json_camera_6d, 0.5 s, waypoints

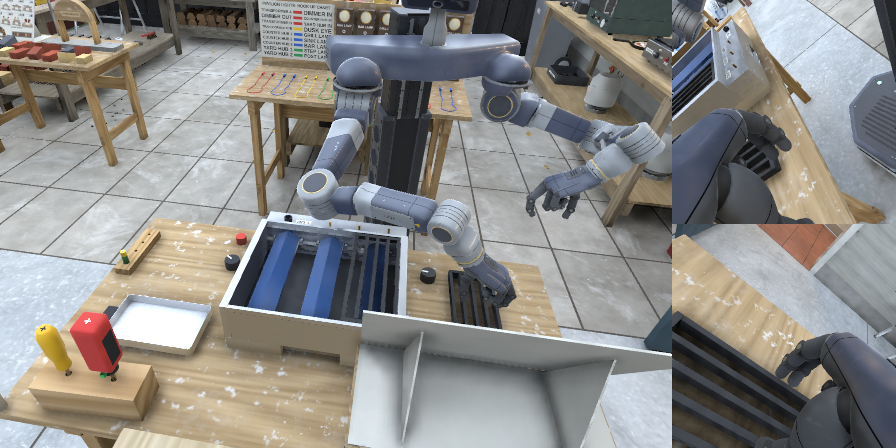R 324 166 937, -4 79 61, 99 13 -10, 57, tips 15 11 124, 24 83 125, 7 83 125, -10 40 66, -21 39 59. L 529 -30 1042, -4 79 61, 99 12 -10, 66, tips 15 -6 125, 24 -87 126, 6 -87 125, -10 -40 66, -21 -39 60. Base. Camera 761, 4 -79 -61
{"right": {"position": [0.324, 0.166, 0.937], "rotation": [0.156, -0.595, 0.789, 0.987, 0.128, -0.099], "gripper": 0.057, "thumb": [0.015, 0.011, 0.124], "index": [0.024, 0.083, 0.125], "middle": [0.007, 0.083, 0.125], "ring": [-0.010, 0.040, 0.066], "little": [-0.021, 0.039, 0.059]}, "left": {"position": [0.529, -0.030, 1.042], "rotation": [0.152, -0.596, 0.789, 0.988, 0.124, -0.097], "gripper": 0.066, "thumb": [0.015, -0.006, 0.125], "index": [0.024, -0.087, 0.126], "middle": [0.006, -0.087, 0.125], "ring": [-0.010, -0.040, 0.066], "little": [-0.021, -0.039, 0.060]}, "base": [0.000, 0.000, 0.000]}

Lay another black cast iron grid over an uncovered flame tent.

{"right": {"position": [0.325, 0.199, 0.964], "rotation": [0.156, -0.594, 0.790, 0.987, 0.127, -0.099], "gripper": 0.057, "thumb": [0.015, 0.010, 0.124], "index": [0.024, 0.083, 0.125], "middle": [0.007, 0.082, 0.125], "ring": [-0.010, 0.041, 0.065], "little": [-0.021, 0.039, 0.059]}, "left": {"position": [0.529, -0.030, 1.042], "rotation": [0.152, -0.596, 0.789, 0.988, 0.123, -0.097], "gripper": 0.066, "thumb": [0.015, -0.006, 0.125], "index": [0.024, -0.087, 0.125], "middle": [0.006, -0.087, 0.125], "ring": [-0.010, -0.040, 0.066], "little": [-0.021, -0.039, 0.059]}, "base": [0.000, 0.000, 0.000]}
